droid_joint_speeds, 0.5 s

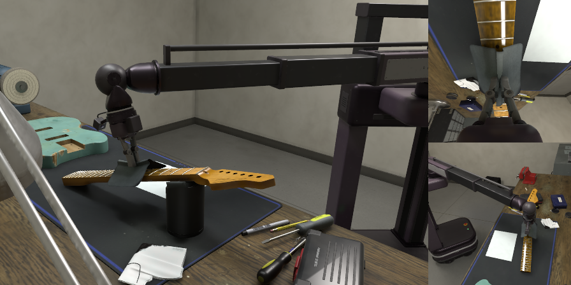R joints 70 306 306 14 -99 -123, 457 -979 128, 16 23 -96, -81 58 1, 3. Torso joints 615. Camera 1304 -842 484, -94 6 -34, 5 100 3

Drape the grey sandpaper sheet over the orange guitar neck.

[0.00, 0.000, 0.000, 0.00, 0.00, 0.00, 0.72, 0.000]
